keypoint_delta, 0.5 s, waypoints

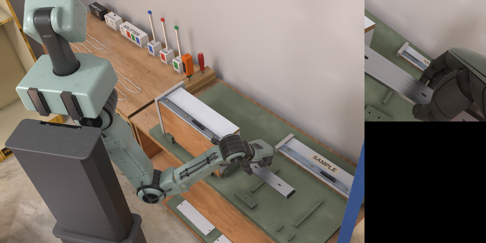R 107 1239 950, 0 100 2, 77 -1 64, 39, tips 20 27 148, 31 85 150, 8 85 149, -14 51 68. Base. Camera 2252, -9 71 69, 99 13 0

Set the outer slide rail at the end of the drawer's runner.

R490499512511501510489501491t502530491i498484496m499485495r500500500 B500500500
